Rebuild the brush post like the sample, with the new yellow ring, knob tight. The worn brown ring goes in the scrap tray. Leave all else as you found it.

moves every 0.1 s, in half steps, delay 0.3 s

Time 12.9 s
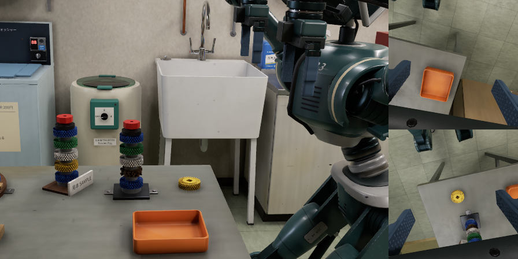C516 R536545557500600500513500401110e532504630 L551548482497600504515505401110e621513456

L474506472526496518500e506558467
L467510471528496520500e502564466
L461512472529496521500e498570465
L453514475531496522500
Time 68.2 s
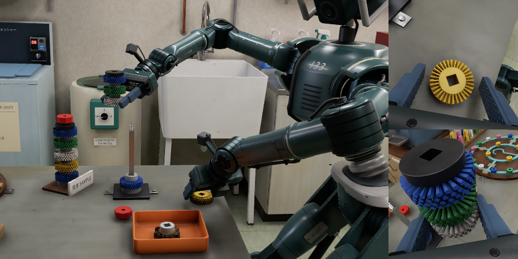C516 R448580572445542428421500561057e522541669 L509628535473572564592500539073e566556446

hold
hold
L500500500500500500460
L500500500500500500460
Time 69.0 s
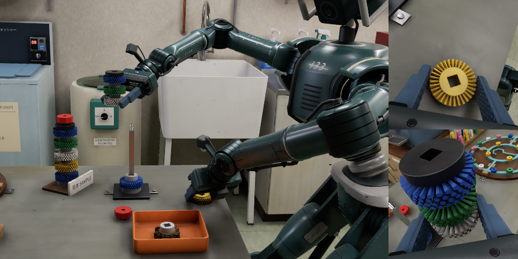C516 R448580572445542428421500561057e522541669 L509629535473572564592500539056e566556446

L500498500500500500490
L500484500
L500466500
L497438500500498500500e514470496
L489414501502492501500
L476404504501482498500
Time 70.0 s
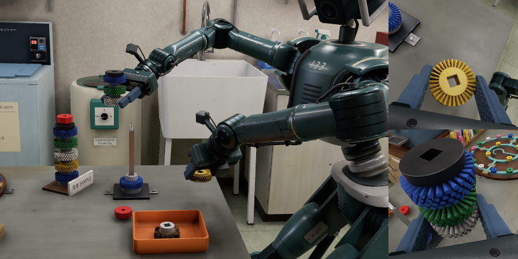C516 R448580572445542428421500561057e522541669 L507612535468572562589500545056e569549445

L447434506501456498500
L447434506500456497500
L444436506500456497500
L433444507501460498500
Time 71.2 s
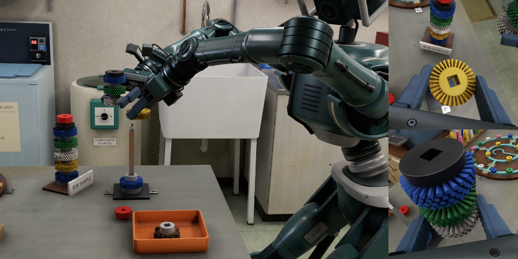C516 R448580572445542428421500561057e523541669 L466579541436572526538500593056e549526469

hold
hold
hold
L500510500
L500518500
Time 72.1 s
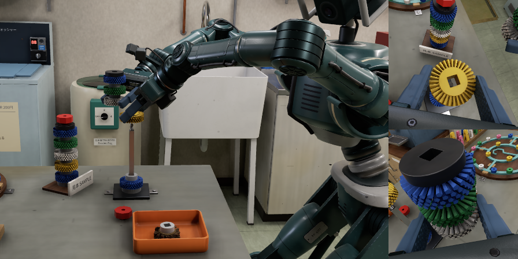C516 R448580572445542428421500561057e523541669 L463581541436572526538500593056e547527470

L500526500
L500520500
L500512500
hold
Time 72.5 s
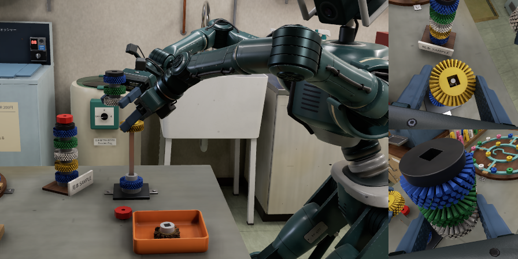C516 R448580572445542428421500561057e523541669 L463587541435572527538500592056e546529470

hold
hold
hold
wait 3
L502510501
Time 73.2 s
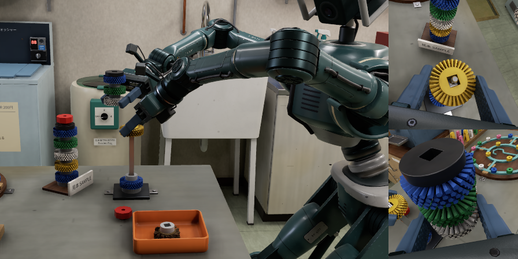C516 R448580572445542428421500561057e523541669 L463589541435572527538500592056e545531470

L502526501
L502550501e488516506
L500568500
L500578500498500499500
L503578500
L500564500
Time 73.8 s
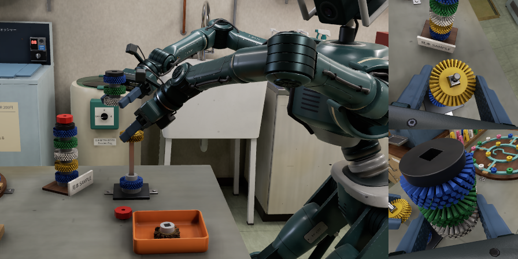C516 R448580572445542428421500561057e522541669 L463595542435571527538500593056e544533470

L502552501e489528504
L502536501
L501524498
L501512498
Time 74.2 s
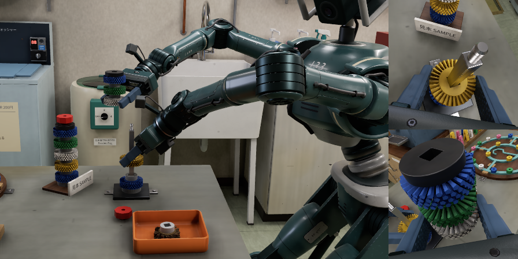C516 R448580572445542428421500561057e522541669 L463611542436572526538500592056e540543471

hold
hold
L502500501501500498517
hold
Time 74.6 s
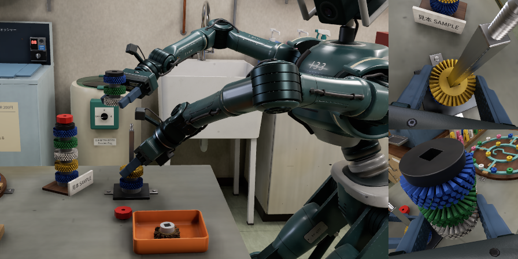C516 R448580572445542428421500561057e523541669 L463616542435572526538500592056e539545471

hold
L500500500
hold
hold
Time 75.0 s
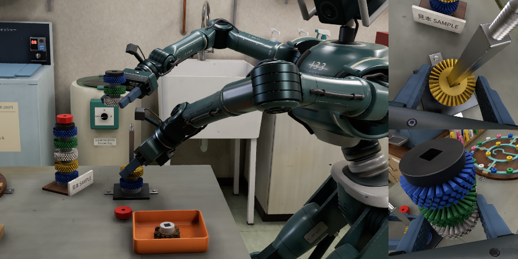C516 R448580572445542428421500561057e522541669 L463616542436572527538500592066e539545471

L505498497
L519492492
L539482480
L562472465499498502500e545478454
L571472444500496500500
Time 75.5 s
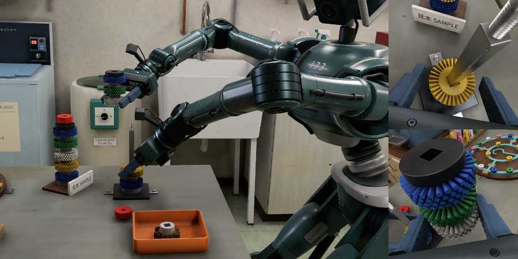C516 R448580572445542428421500561057e523541669 L464616542436572527538500592073e539545471

L563478422500492500500
L548488405500490500500
L537496396498488499500
L534498394498486499500
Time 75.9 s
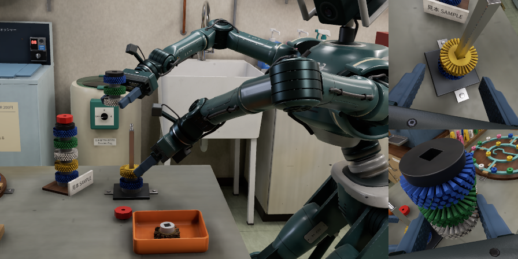C516 R448580572445542428421500561057e523542669 L477610532435572525536500593073e552542457

L531498394500486500500e595536445
L531500391500486500500e601544450
L531500391500486500500
L528500402499486502500
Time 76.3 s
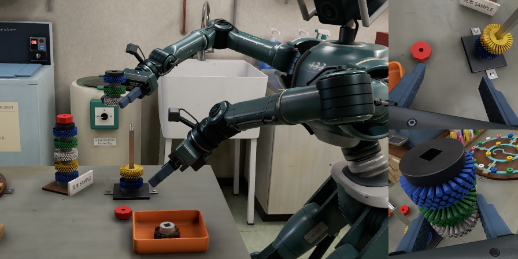C516 R448580572445542428421500561057e523542669 L484609513433572520529500596073e566544447

L525506418499488502500
L518516440498492499500
L509526466
L503524487500498500500
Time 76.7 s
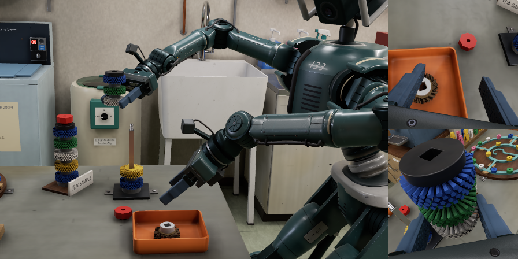C516 R448580572445542428421500561057e523541669 L491609491431572513519500598073e587553439

L501514496
hold
hold
L494508501500500500473
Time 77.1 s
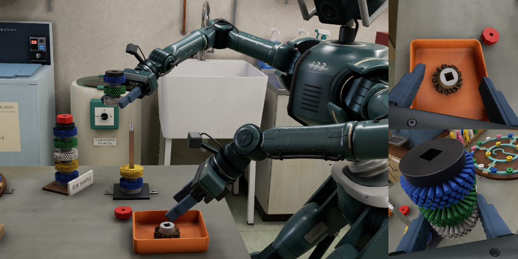C516 R448580572445542428421500561057e523541669 L493614482431572511515500599073e594556438

L489518501
L483530502
L483536502
L486532502
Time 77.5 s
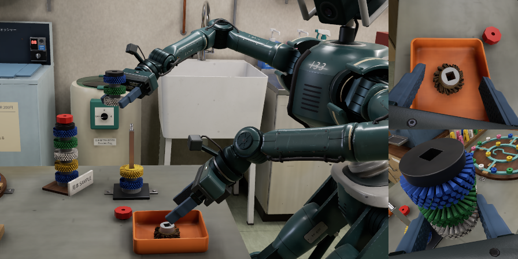C516 R448580572445542428421500561057e523541669 L493615482431572511515500599072e593556438

L492526501
L496514502
hold
hold
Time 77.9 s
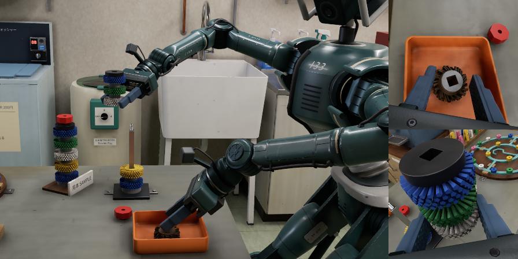C516 R448580572445542428421500561057e523541669 L489622483431572511515500599046e587557439

hold
L500500500500500500460
L500500500500500500460
L500500500500500500460
L500500500500500500464
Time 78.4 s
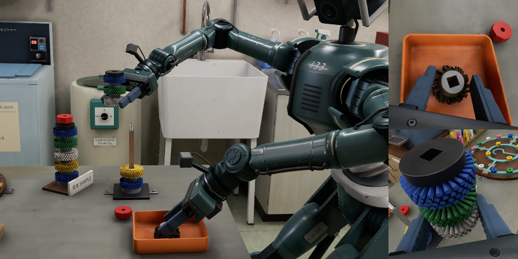C516 R448580572445542428421500561057e523541669 L489623483431572511515500599045e587557439

hold
hold
L500490500
L500476500
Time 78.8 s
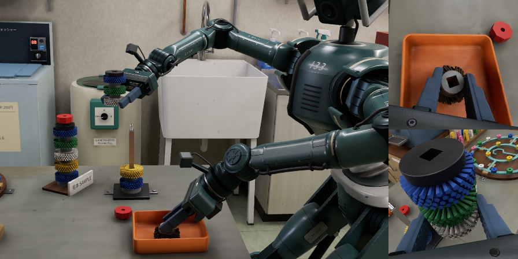C516 R448580572445542428421500561057e523541669 L489623483431572511515500599028e587557439

L497450503
L494424511
L487410528500504500500
L480412548500508500500
L473422566500512500500
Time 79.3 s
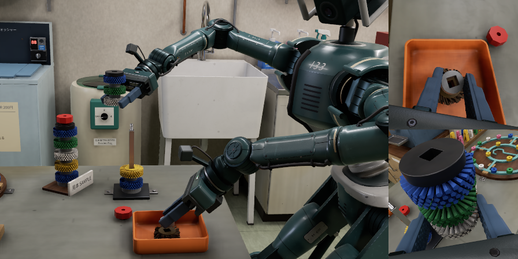C516 R448580572445542428421500561057e523541669 L489616483431572511515500599028e588555439

L467432576500514500500e438458522
L464440584500514500500e435450527
L462442585500514500500
L464444586502514501500
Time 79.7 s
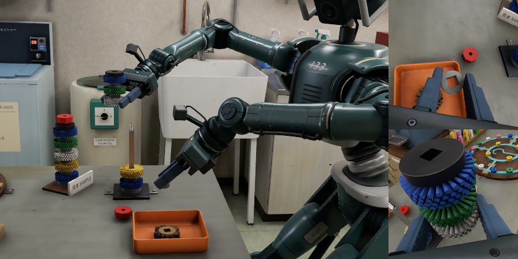C516 R448580572445542428421500561057e523541669 L485600492432572514520500598028e583550440

L464444586502514501500
L464452586500514500500
L461460590500512500500e436462554
L461476590
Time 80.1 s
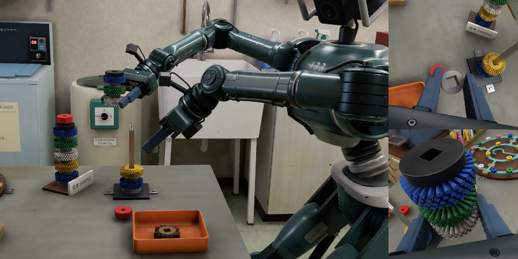C516 R448580572445542428421500561057e523541669 L476586512434572522531500595028e566539449

L461490587502504501500
L466500575
L475502554
L488502531500500500500
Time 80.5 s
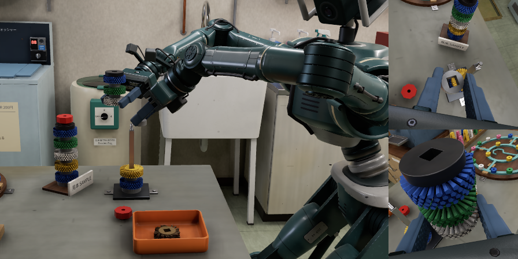C516 R448580572445542428421500561057e523541669 L468579531436572526537500593028e552533462

L496500512
hold
hold
hold
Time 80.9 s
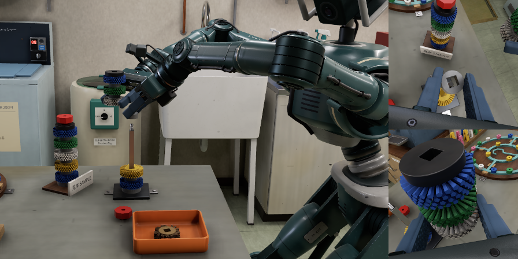C516 R448580572445542428421500561057e523541669 L464579541436572527538500592028e546533467

L500514500
L500526500
L500536500
L500536500
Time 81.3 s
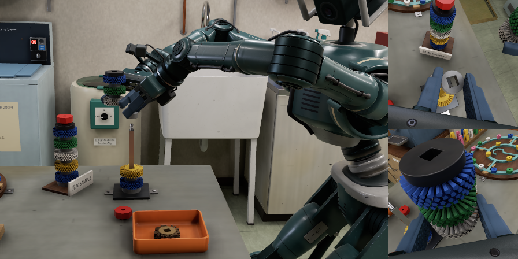C516 R448580572445542428421500561057e523541669 L464580542436572527538500592028e546533468

L501534498e496508502
L501528498
L502516501
hold
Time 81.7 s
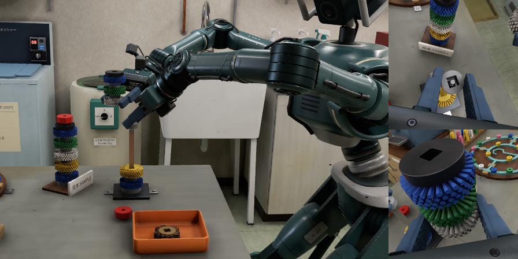C516 R448580572445542428421500561057e523541669 L463586542436572527538500592028e545536467

hold
hold
L500514500
L500534500
L500560500
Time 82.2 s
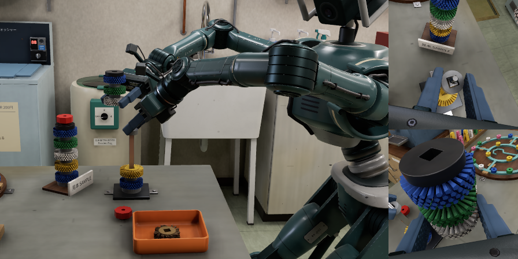C516 R448580572445542428421500561057e523542669 L464589541436572527538500592028e545536468

L500574500
L500574500e485534506
L500566500500498500500
L500546500
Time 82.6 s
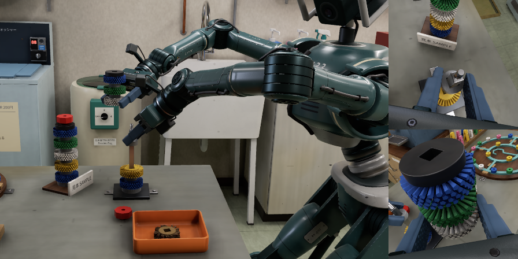C516 R448580572445542428421500561057e523542669 L463600542436572527538500592028e542542468

L500532500
L500514500
hold
hold
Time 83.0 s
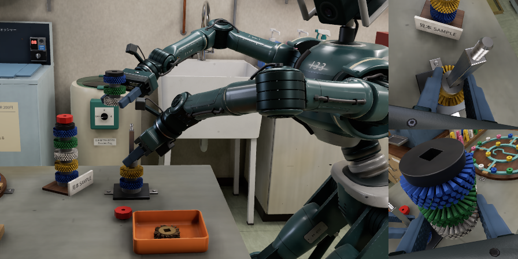C516 R448580572445542428421500561057e523541669 L463610542435572526538500593028e541547468

hold
L500500500498500499524
hold
L500500500
hold
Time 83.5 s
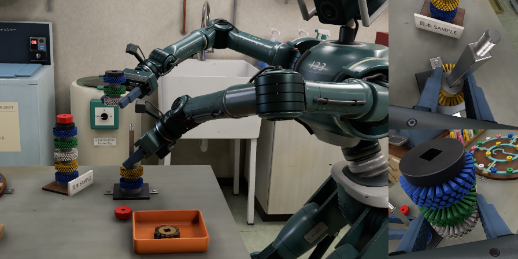C516 R448580572445542428421500561057e523541669 L463611542435572526538500593028e540548468

hold
hold
L501498498
L512494494
